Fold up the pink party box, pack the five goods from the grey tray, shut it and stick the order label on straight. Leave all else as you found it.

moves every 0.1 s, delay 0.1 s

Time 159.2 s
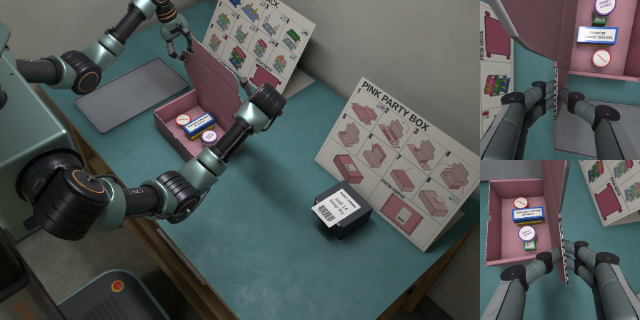C552 R508758491483581556586484548000t500493645i512507646m488508647e462741408 L462758551530595494427519435000t500507645i512493646m488492646e391735503

R522496470485507491500 L521497466500490500500
R521496471485507492500 L521498467499491500500
R520497473485508492500i500490496m500486493 L520498469499491500500
R518497475487509493500 L518498471498489500500
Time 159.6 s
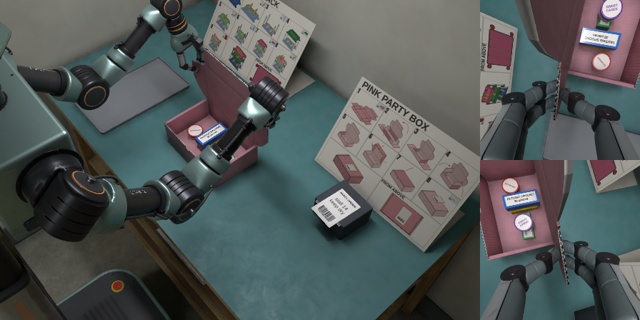C552 R516758480496591542589484543000t500493645i512507645m488509647e464740408 L470758539530595497435518426000t500507645i512493646m488492647e397737495

R508498484491513500500 L510498479495485502500
R499499493495519508500 L502498487490480503500
R493499499498522512500 L498498493488478504500m500514494
R491499500499523513500t500514493i500491497m500483492 L497499494487477504500
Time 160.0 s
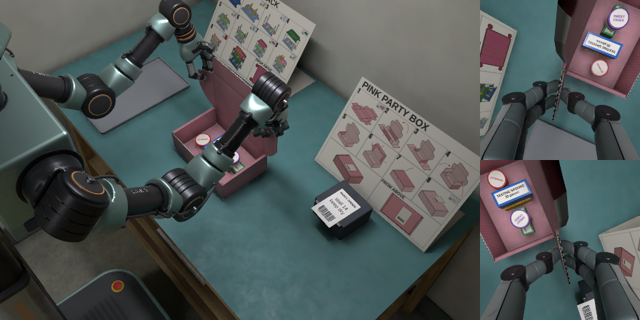C552 R521757472503596529595489528000t500494645i512507645m488510647e466738409 L474758530528596497451511413000t500507645i512494646m488491647e401737488

R491499500499522513500 L497498493487478503500t500486493i500510496m500515493
R491499500499523514500 L498498492486478503500
R491499501501523514500 L499498492486478501500
R491499503503523513500 L500498492487477499500
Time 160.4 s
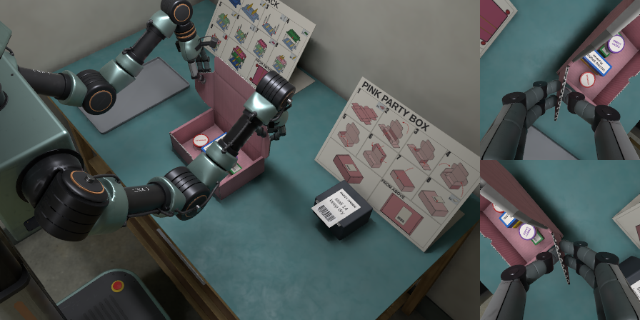C552 R519757472495596528600507496000t500494645i512507646m488511647e468737408 L473758528525596488481493402000t500507645i512494646m488492646e402735490

R491499503505523513500 L500499492487476498500
R490499503505523513500 L500499492487477498500
R490500503505523512500 L500499492487477497500t500485492m500512495
R491500504506523511500 L500499492488477496500
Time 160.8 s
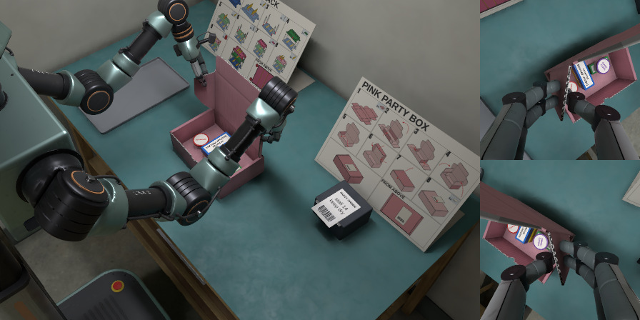C552 R515757473488592536588527461000t500493645i512507646m488510647e468740405 L474758525532592480518473405000t500508646i512493646m488493646e398738491

R491500504508523509500 L500500491490477494500
R490500503509523508500 L501500491491477493500
R490500503510524507500 L501500490492476492500
R489501503511523505500t500516491i500492497 L500501490494478490500
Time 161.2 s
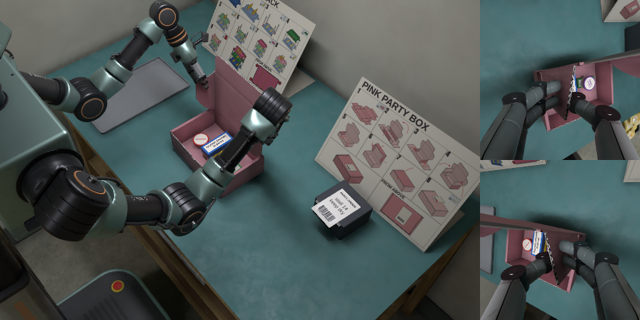C552 R513758474492587549568541439000t500492646i512507646m488510646e463746400 L474758522546587481545459421000t500509646i512494646m488493645e392745488

R485505498515515497500 L493505487500485484500i500511495m500511496
R481510491519506489500 L486510485507494479500
R478514487520500484500 L482514483512500477500
R478516486520498482500i500493498m500484494 L481516482514502477500
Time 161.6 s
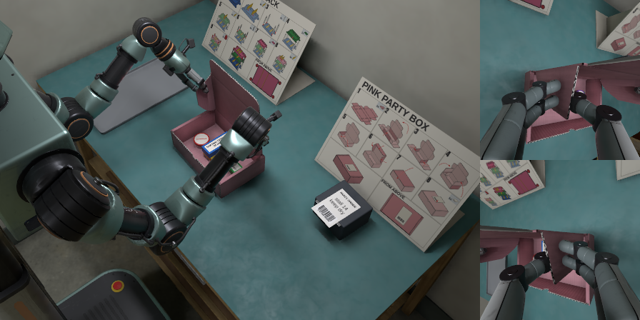C552 R508761472509575565560548436001t500490646i512507646m488510646e446757389 L471761518565575494549452427001t500510646i512493646m488491646e377757475

R479520487519497480500 L482519483515503477500
R481523487518496480500 L484521485516505478500
R483525488517494480500 L485524487517506479500
R486526489515494481500 L486524489517506481500
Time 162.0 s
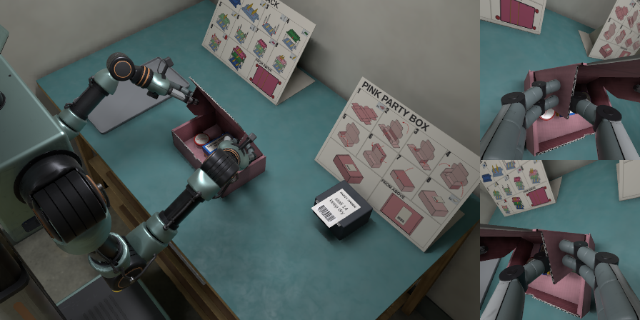C552 R501768466525554580576540449001t500490646i512507646m488510646e425763371 L464769513584554506533459415001t500510646i512492646m488491646e354763460

R491519493510496488500 L491517492511504488500
hold
hold
hold
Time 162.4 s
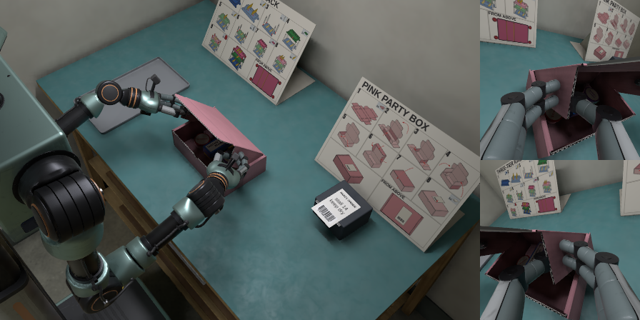C552 R498773464531541586584531455001t500490646i512507646m488510647e419763365 L461774511591541510525468409001t500510646i512492646m488491646e347763455

R499503501
Rt500516492i500495498m500486494 L500500499499502499500t500489495i500508497m500507498
Rt500515493i500496499m500488495 Lt500498500i500501500m500501500
Rt500513494i500498500m500489496 Lt500501500i500499500m500499500
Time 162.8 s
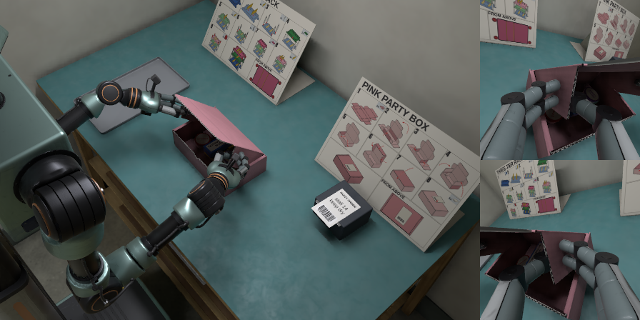C552 R498773464531541586584532455001t500490646i512507646m488510647e419763365 L461774511591541510525468409001t500510646i512492646m488491646e347763455

L501499499499502499500t500502500i500497500m500497500
Rt500512495i500499500m500490497 Lt500503499i500496500m500496500
Rt500511495 Lt500507499i500494500m500493500
Ri500499500 Lt500511499i500487500m500487500
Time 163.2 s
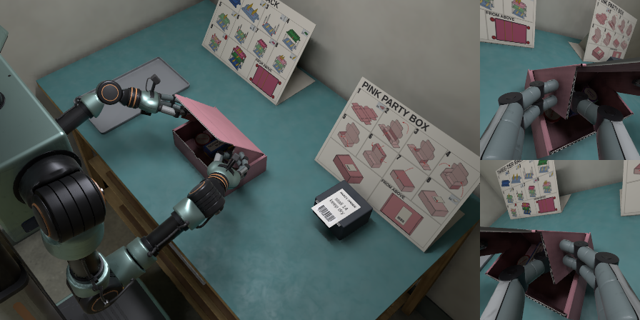C552 R498773464530540586584532456002t500490646i512508646m488511647e420763365 L461774510591540509523466409007t500513646i512490646m488489646e347763456

Rm500490497 Lt500508500i500488500m500486501
Lt500504500i500493500m500488501
Rt500510496m500491497 Li500499500m500499500
R498501500501499501500 L499499499m500504500
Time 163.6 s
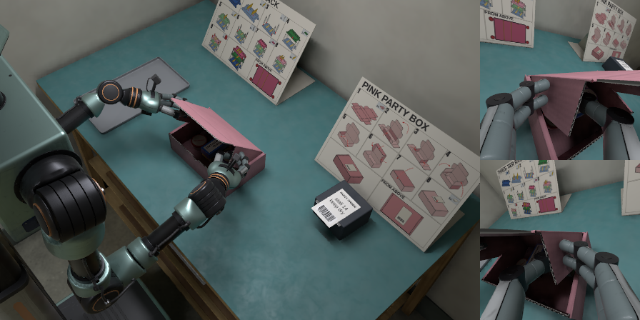C552 R498773464529540587584532456001t500491646i512507647m488511647e420763365 L461774511591540508523466409029t500522646i512478646m488474647e347763456

hold
L498497498
L493492496500501502500
L487486493500502505500
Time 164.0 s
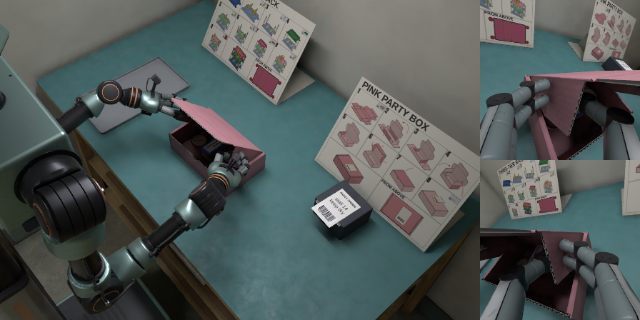C552 R498773464529540587584533457001t500491646i512508647m488511647e420763364 L461773510591540508523466409027t500522646i512479646m488478647e346763456

L481480489500504507500
L476477492499504509500t500507499i500493500m500494500
L470479503497502512500
L469483514495501513500t500505500
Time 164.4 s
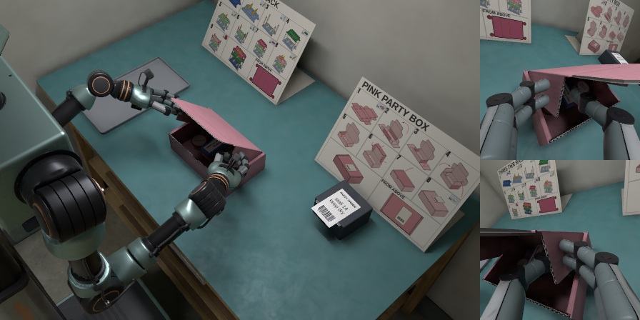C552 R498773464529540587584533457001t500491646i512508647m488511647e420763365 L452766507586550504522468408032t500525645i512476646m488476647e340762463

L473488519494500512500
L481488513498504510500i500501500m500501500
L489481496509516508500t500496499i500504499m500504499
L495474482519527507500t500499500i500499500m500501500
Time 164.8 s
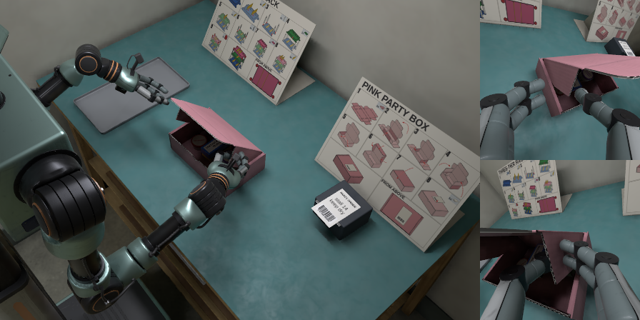C552 R498773464529540587584532457001t500491646i512508647m488511647e420763364 L442761513577564498524469408038t500529646i512473646m488473647e333757482

L499471476524532505500t500496499i500502500m500502500
L502472477525532503500t500499501i500500501
L507476478525531500500t500498500i500501500
L513481479525530495500t500500501i500501500
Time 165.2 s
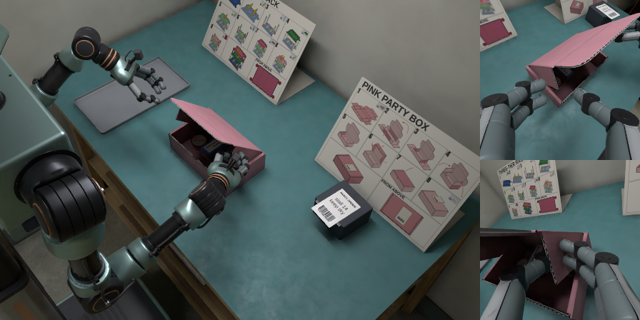C552 R498773464529540587584533457001t500491646i512508647m488511647e420763364 L442750504570570489482502402033t500525645i512474647m488476646e348759482

L520486480526529490500
L524490481526528486500i500501500
L526492482526528484500
L524493484524526484500
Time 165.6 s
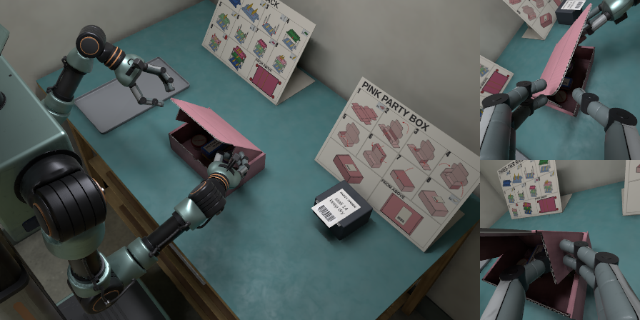C552 R498773464529540587584533457001t500491646i512508647m488511647e420763365 L451745496575564484449541424033t500525646i512475646m488476646e362761469

L519494488520520487500
L513495492514514491500t500500499
L506498496507507496500
hold
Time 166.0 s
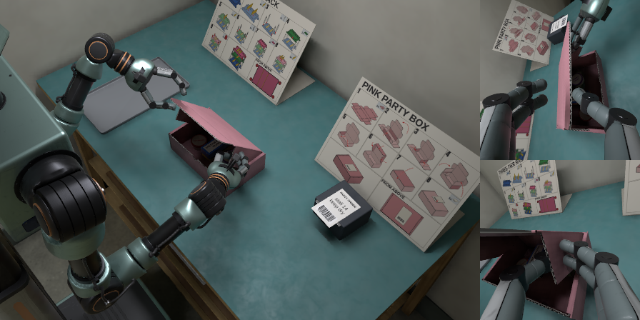C552 R498773464529540587584533457001t500491646i512508647m488511647e420763365 L458743491580557479441564451033t500525646i512475646m488476646e366761464

hold
hold
hold
L496503496500499497500
L493508493500499495500t500497500i500504500m500504500
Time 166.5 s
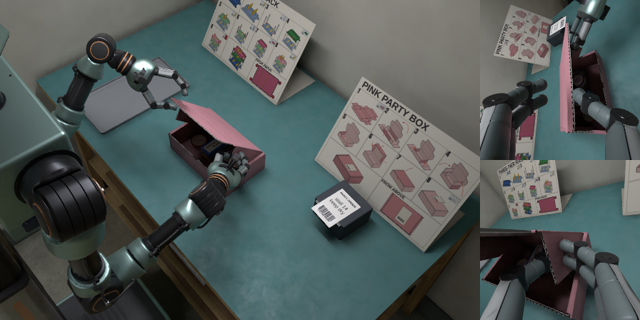C552 R498773464529540587584533457001t500491646i512508647m488511647e420763364 L458743491580556479441566453033t500525645i512475646m488476646e367761464

L494514494500498495500t500493500i500507500m500506500
L498518498501497496500t500496499i500503499m500503499
L506519504t500498500i500502500m500502500
L510518508501499499500t500496500i500504500m500504500
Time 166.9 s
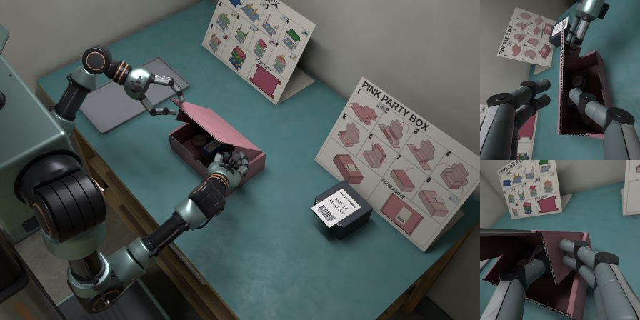C552 R498773464529540587584533457001t500491646i512508647m488511647e420763364 L457749490584551482447570452023t500520645i512480646m488480646e359763456

L507510507501499500500t500497501i500503501m500503501
L502504503t500496500i500504500m500504500
Lt500497499i500503499m500503499
Lt500490496i500508497m500508497
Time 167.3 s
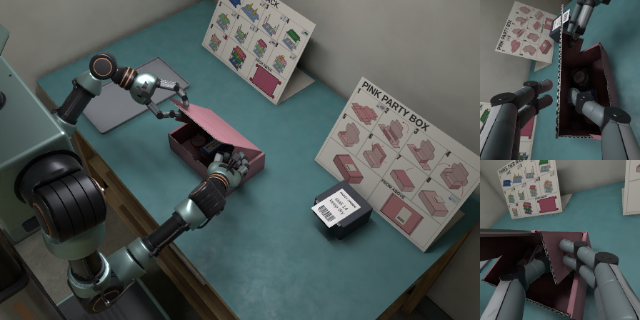C552 R498773464529540587584533457001t500491646i512508647m488511647e420763364 L460753492584551483448570452016t500517645i512483646m488484646e359763456

Lt500496500i500504500m500504500
hold
Lt500500503i500501502m500501502
Lt500498501i500503501m500503501
Lt500496500i500504500m500504500
